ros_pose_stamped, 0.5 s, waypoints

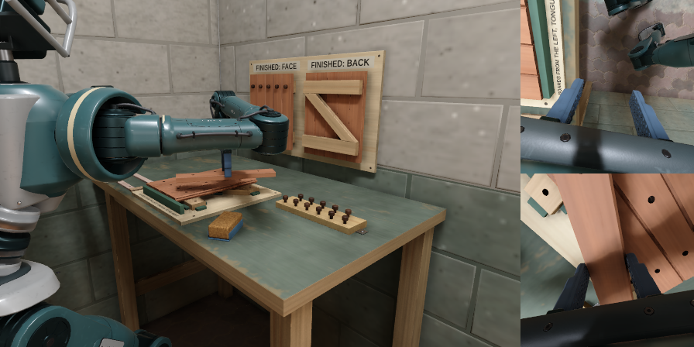R 452 -272 98, 0 0 -100, 85 53 0, 49. L 279 2 115, 1 0 -100, -80 61 0, 61. Base. Camera -482 -709 361, 91 32 -26, 33 -94 -1
right_pose: {position: {x: 0.4519, y: -0.2722, z: 0.0977}, orientation: {x: -0.487, y: -0.874, z: 0.001, w: 0.002}}
right_gripper: {position: 0.0492}
left_pose: {position: {x: 0.2789, y: 0.0023, z: 0.1152}, orientation: {x: -0.444, y: 0.896, z: 0.000, w: 0.005}}
left_gripper: {position: 0.0606}
base: {forward: 0.0000, left: 0.0000, turn_left: 0.000}

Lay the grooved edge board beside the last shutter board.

right_pose: {position: {x: 0.4539, y: -0.2880, z: 0.0975}, orientation: {x: -0.352, y: -0.936, z: 0.001, w: 0.002}}
right_gripper: {position: 0.0395}
left_pose: {position: {x: 0.2787, y: 0.0022, z: 0.1152}, orientation: {x: -0.443, y: 0.896, z: 0.001, w: 0.006}}
base: {forward: -0.0001, left: 0.0000, turn_left: 0.000}
